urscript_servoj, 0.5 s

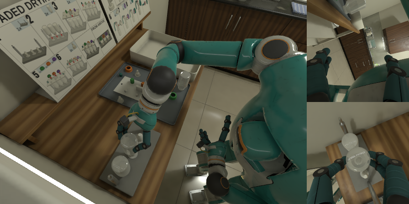R joints 74 47 -40 115 -118 87 -58, 515 -55 159, 41 34 -85, 64 -77 0, 45, tips 0 -31 145, 12 30 146, -12 32 146. L joints 2 -1 -31 120 72 -83 87, 159 -140 45, -31 -94 -12, -40 1 92, 126, tips 0 75 145, 12 -74 147, -12 -74 147. Torso joints 452. Base. Camera 472 116 630, -8 -56 -82, -100 8 4
servoj([1.2908, 0.8208, -0.7019, 2.0117, -2.0540, 1.5109, -1.0039]) # right
rq_move(164) # right
set_thumb([0.000, -0.031, 0.145]) # right
set_index([0.012, 0.030, 0.146]) # right
set_middle([-0.012, 0.032, 0.146]) # right
servoj([0.0331, -0.0107, -0.5486, 2.0986, 1.2509, -1.4401, 1.5254]) # left
rq_move(0) # left
set_thumb([0.000, 0.075, 0.145]) # left
set_index([0.012, -0.074, 0.147]) # left
set_middle([-0.012, -0.074, 0.147]) # left
set_torso([0.452])
set_base([0.000, 0.000, 0.0000])

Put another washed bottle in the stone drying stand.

servoj([1.2143, 0.8063, -0.7345, 2.0144, -2.1355, 1.4567, -1.0175]) # right
rq_move(194) # right
set_thumb([0.000, -0.023, 0.143]) # right
set_index([0.012, 0.025, 0.145]) # right
set_middle([-0.012, 0.025, 0.145]) # right
servoj([0.0356, -0.0115, -0.5487, 2.1038, 1.2486, -1.4415, 1.5293]) # left
set_torso([0.451])
set_base([0.000, 0.000, -0.0001])
